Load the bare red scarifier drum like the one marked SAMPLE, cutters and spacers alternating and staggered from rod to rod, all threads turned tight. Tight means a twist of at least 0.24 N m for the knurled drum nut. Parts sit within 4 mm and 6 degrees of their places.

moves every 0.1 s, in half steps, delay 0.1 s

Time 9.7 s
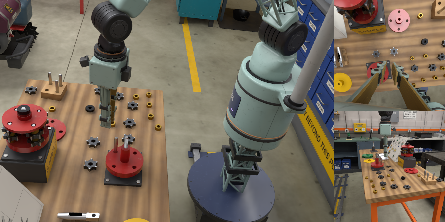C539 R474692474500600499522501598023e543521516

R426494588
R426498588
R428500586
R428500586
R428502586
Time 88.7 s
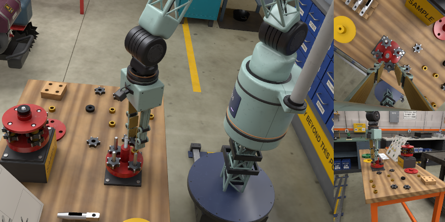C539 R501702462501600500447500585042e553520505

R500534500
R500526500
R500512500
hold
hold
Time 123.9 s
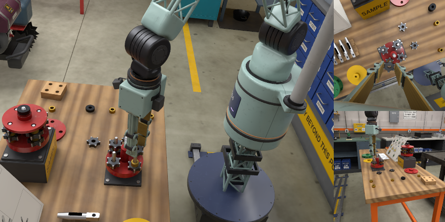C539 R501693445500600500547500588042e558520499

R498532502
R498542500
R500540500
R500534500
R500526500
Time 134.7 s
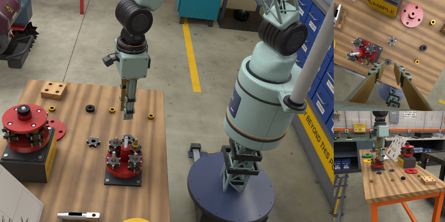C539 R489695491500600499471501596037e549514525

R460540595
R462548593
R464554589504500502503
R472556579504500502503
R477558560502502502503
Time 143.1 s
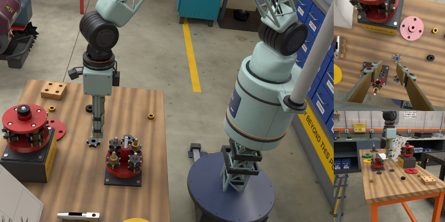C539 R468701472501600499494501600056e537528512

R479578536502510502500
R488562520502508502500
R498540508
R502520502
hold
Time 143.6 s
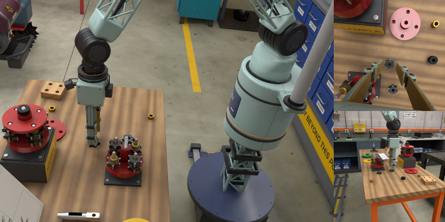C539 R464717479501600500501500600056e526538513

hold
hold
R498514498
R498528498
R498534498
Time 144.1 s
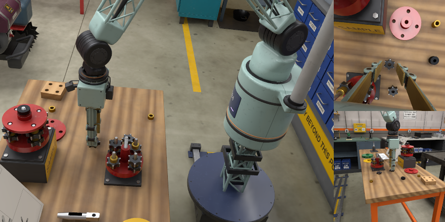C539 R464719479500600500501500600056e525539512

R500526500
R500514500
hold
hold
R500500500500500502460
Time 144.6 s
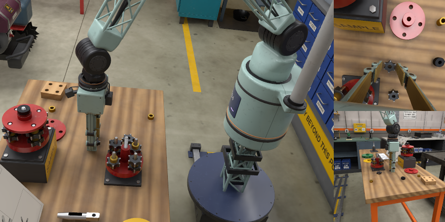C539 R463724479500600500501500600056e522543511

R500500500500500502460
R500500500500500500460
R500500500500500500460
R500500500500500500490
R500500500500500500490
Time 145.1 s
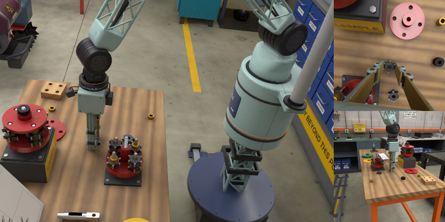C539 R463724479500600500501500600042e523542511

R500500500500500500490
hold
hold
hold
hold
R500476500500498500500
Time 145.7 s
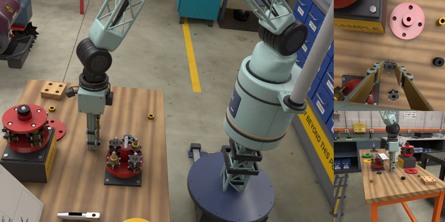C539 R463724479500600500501500600042e523542511

R502450496500496500500
R508420490500492498500
R514406480500488498500
R523402463502482498500
R531410447502478500500
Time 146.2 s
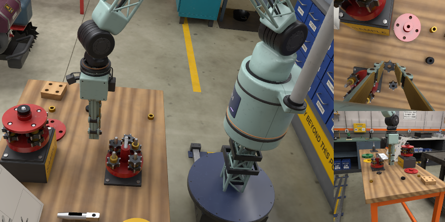C539 R466706476499600499493501600042e531533514

R537428433502472498500
R544442425500468498500
R550462417500466498500
R554480413498466498500
R546498421498468498500
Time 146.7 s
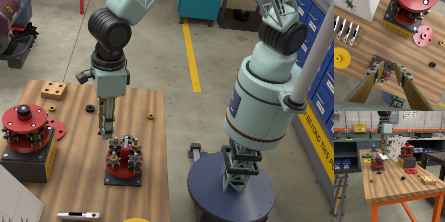C539 R477690456499600501466499594042e545524508

R537510437498472498500
R523516460498478498500
R514516480498486498500
hold
hold
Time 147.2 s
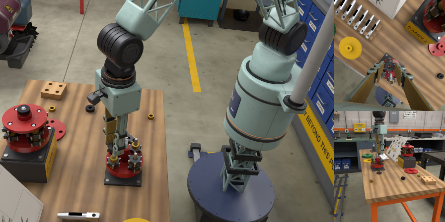C539 R485693444500600501447499585042e549526499

R500498502498500500500
R500500500
hold
R500502500
R500512500
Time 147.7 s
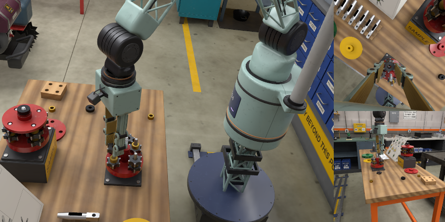C539 R485693444500600500447500585042e549526499

R498524500
R498534500
R500534500
R502528500
R500520500
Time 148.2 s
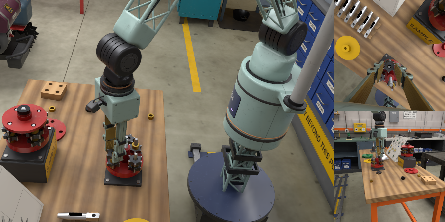C539 R484700444500600500447500585042e546529497

R500508500
hold
hold
R500502500500500500510
R500502500500500500509
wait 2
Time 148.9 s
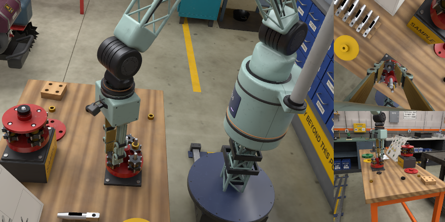C539 R485702444500600500447500585042e546531496

hold
hold
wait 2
R498482502
R494462508500502500500
R485452530500508500500
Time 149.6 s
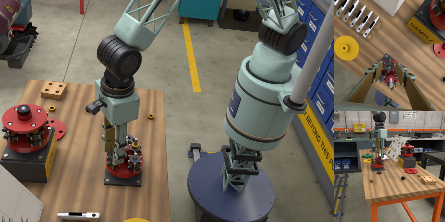C539 R484700444500600500447500585051e546530496

R473458555500514498500
R470466579500516498500
R476476595500518500504
R494490598502518500500
R514506596502518500505
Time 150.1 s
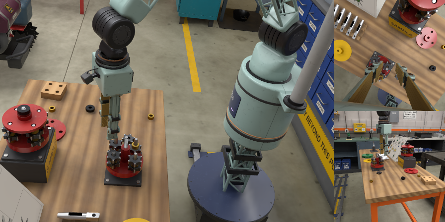C539 R478691463500600499460501592051e547522509

R534526585502518500500
R550542577504516500500
R555562561504514500500
R553576547504512498500
R539582529502510498500
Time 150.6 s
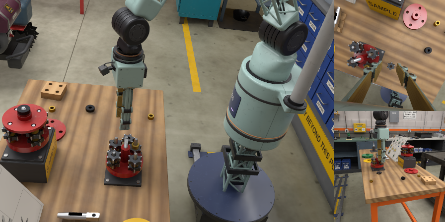C539 R489701484499600499474501597056e546518518

R524578515502506498500
R512558508502504500500
R504538502
R502516500
hold
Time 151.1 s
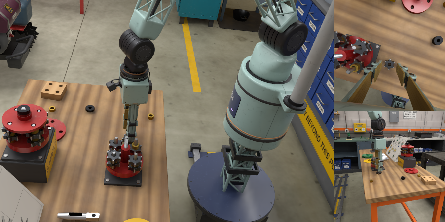C539 R494717487500600500479500598056e538526514

hold
R500500500
R500504500
R502516502
R502528502
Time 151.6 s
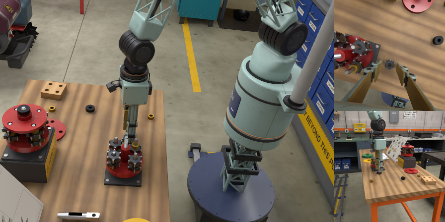C539 R494718487500600500479500598056e538527513

R500532500
R500526500
R500514500
hold
hold
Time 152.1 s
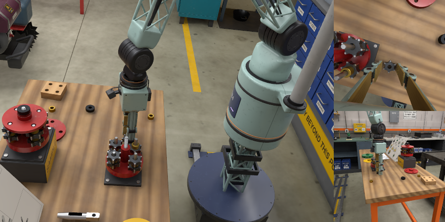C539 R494724487500600500479500598056e534531511

R500500500500500500460
R500500500500500500460
R500500500500500500460
R500500500500500500460
R500500500500500500490
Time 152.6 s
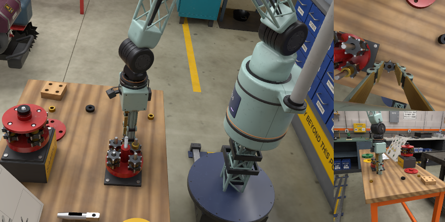C539 R494724487500600500479500598042e534531511

R500500500500500500490
R500500500500500500490
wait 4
R500476500
R502450498500498500500
R504420494500494500500
R504406486500492498500
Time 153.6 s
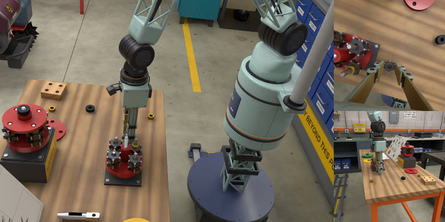C539 R494719487500600500478500598042e537527513

R507400474502488498500
R509406458502484498500
R515422438502480498500
R518442424500476498500
R520474418500474500500
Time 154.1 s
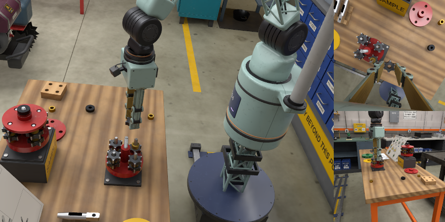C539 R497694478500600500466499594042e554514516

R518498426498474500500
R513512448498480498500
R507512472496488498500
R504510488
R502504498496498500500
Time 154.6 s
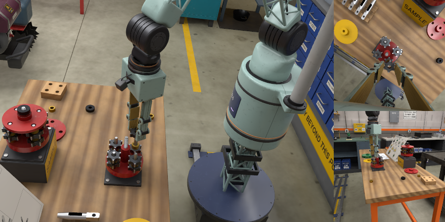C539 R501693462500600501448499585042e558516508

hold
hold
R498512498
R498526498
R498534498
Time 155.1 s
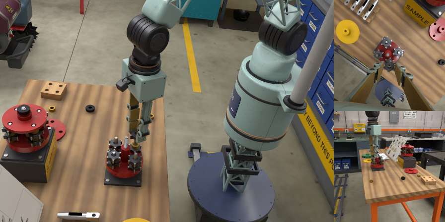C539 R501694462500600500447500585042e557516508

R500532500
R500526500
R500522500
hold
R500502500
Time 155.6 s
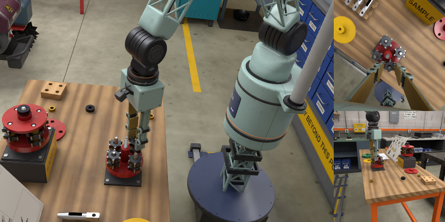C539 R501702461500600500447500585042e553521504

hold
hold
R500502500500500500510
R500502500500500500509
hold
hold
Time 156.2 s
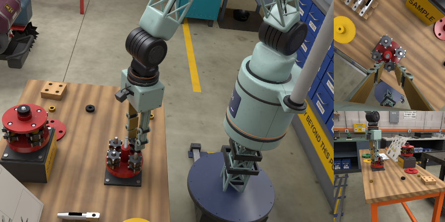C539 R501702461500600500447500585045e553521504

hold
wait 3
R500480500
R502460504500498500493
R504452520500496500500
R507464540502494500488
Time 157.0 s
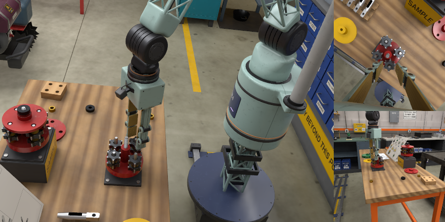C539 R501698462500600500447500585051e555518506

R513478564502490498500
R520494584500490498500
R518508594500490500500
R520518598502490500500
R520526596502490500500
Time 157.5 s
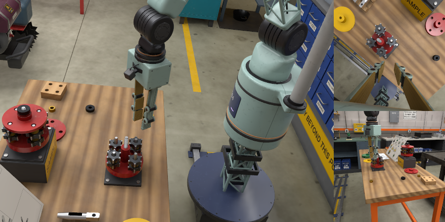C539 R504694480500600499440501580039e558511518

R520532594504490498500
R520538592504490498500
R520542588504492500500
R520546588504492500500
R518550582504490500500
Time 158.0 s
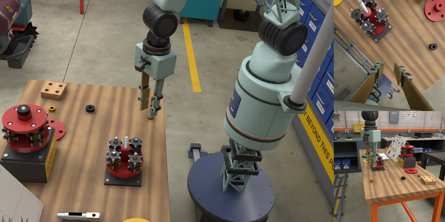C539 R510703505500600499433501574039e553510528

R513550570504490500500
R511548554504492500500
R509540532
R504530514502498500500
R502516504502498500500
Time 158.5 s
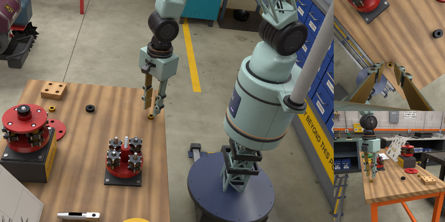C539 R513715521500600499428501569039e541517533

hold
R500500500
hold
R500502502
R500514502
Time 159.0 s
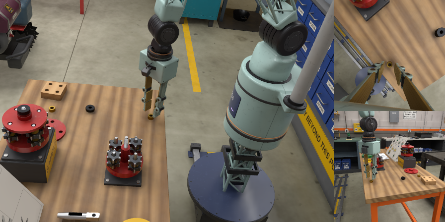C539 R514717522500600500427500568039e539518533

R500530502
R500534500
R500526500
R500514500
hold
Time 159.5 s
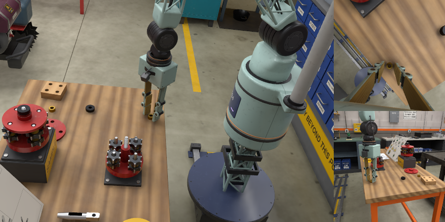C539 R514724522500600500427500568039e534523531

hold
R500498500500500500461
R500500500
hold
hold
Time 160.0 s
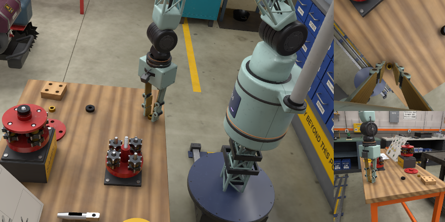C539 R514724522500600500427500568025e533524530

hold
hold
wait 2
R498480492500492500500
R496458480500484500500
R495438456500476500500
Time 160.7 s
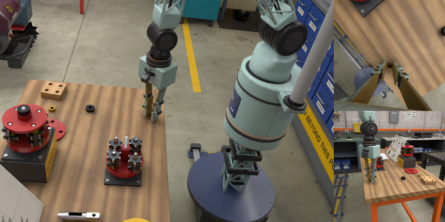C539 R513723522500600500426500567023e535522531

R489432432500470500500
R488430418500468498500
R486434414500468498500
R486440410498468498500
R486442406498470498500
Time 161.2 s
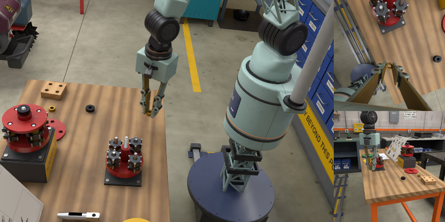C539 R511705504500600501411499545023e552512526

R484446404496470500500
R486450404496468500500
R484454402496468500500
R484456398496468498500
R484464396496466498500
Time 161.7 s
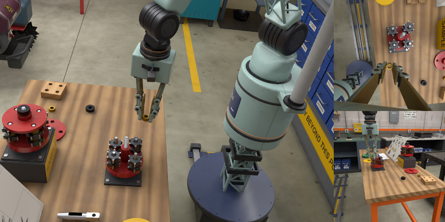C539 R507690479499600502401499517023e562509518

R484474396496466500500
R484488400496466500500
R484504408496466500500
R486524428496470500500
R491540450496474500500
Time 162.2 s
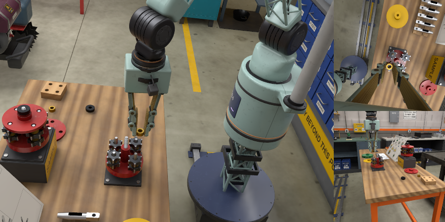C539 R503684453500600502401501485023e562514506

R495544474496482500500
R498536488496490502500
R500520498
hold
hold
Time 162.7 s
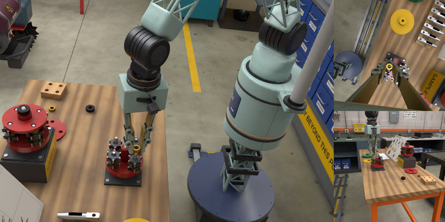C539 R501693445500600500404500471023e558520499

hold
R500514498
R502526498
R500536498
R500534500
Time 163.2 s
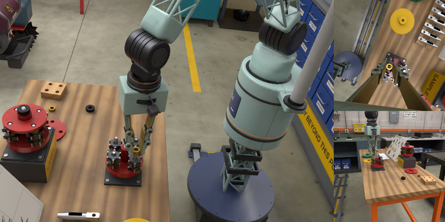C539 R501696445500600500404500471023e557521498

R500528500
R500520500
R500510500
hold
R500502500
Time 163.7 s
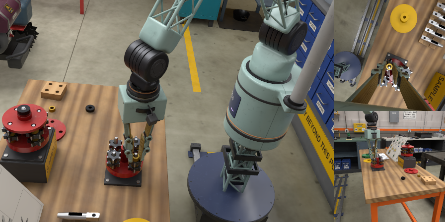C539 R502702445500600500404500471023e554525495

hold
R500502500500500500510
R500502500500500500509
hold
hold
hold
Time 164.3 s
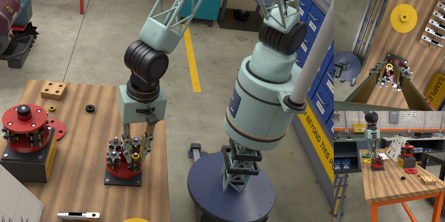C539 R502703445500600500404500471032e554525495

hold
R500476500
R498450502
R488426510
R474422523
R455430539
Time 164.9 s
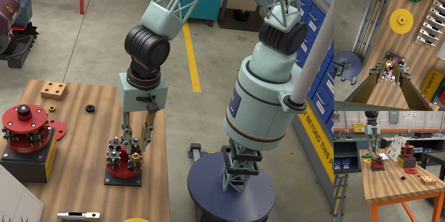C539 R500691447499600500404499471032e558520500

R439448555
R423472566
R419492572502500498503
R416506572502500500503
R416514572
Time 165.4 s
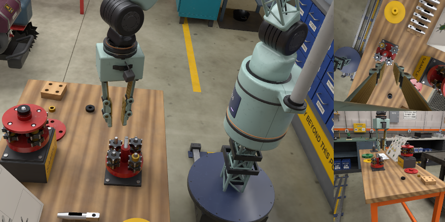C539 R482681463501600499404501471033e553516512

R419518572
R419524572
R419530572
R421532570
R421536570502500504503
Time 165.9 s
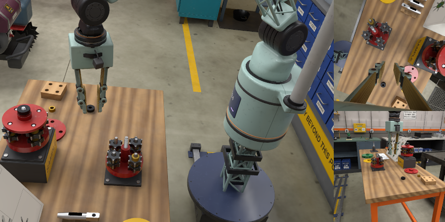C539 R460687482502600499404501471035e539523521

R421538568
R423542568
R423544568
R423548566
R425550566
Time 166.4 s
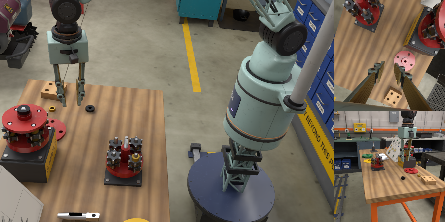C539 R439697500502600500404501470038e523534529

R427554564
R429556562
R437558555
R451554545
R467544529
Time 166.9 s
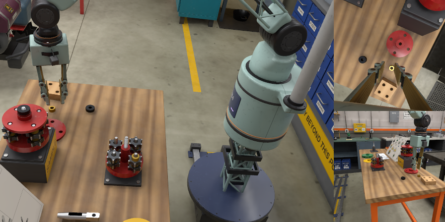C539 R421712516502600500404502471038e507548537

R482532514
R494516506
R498506502
hold
hold
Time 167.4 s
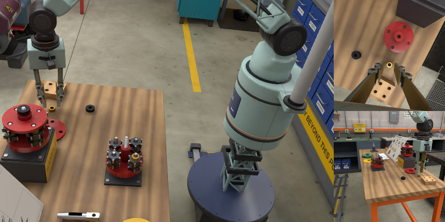C539 R418717519500600500404500470038e503554539

R500516500
R500530502
R498536502
R500526500
R500514500
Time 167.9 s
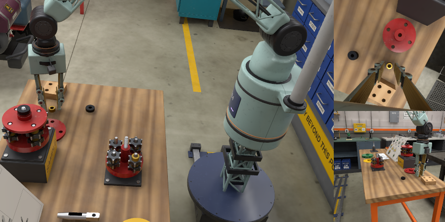C539 R417723519500600500404500471038e501557539

hold
hold
R500500500500500500462
hold
hold
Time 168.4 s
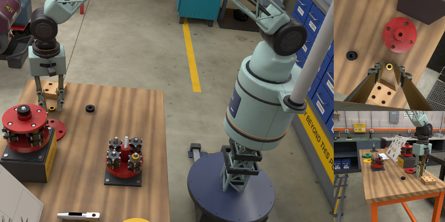C539 R417724519500600500404500471038e500558539

hold
hold
hold
hold
hold
R510480492
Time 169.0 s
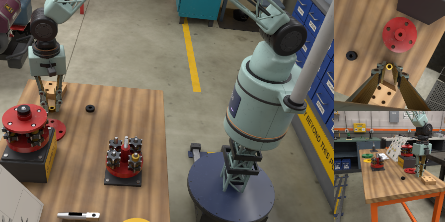C539 R417724519500600500404500471023e500558539

R522460482
R541446465
R557446451
R569446441
R573448438
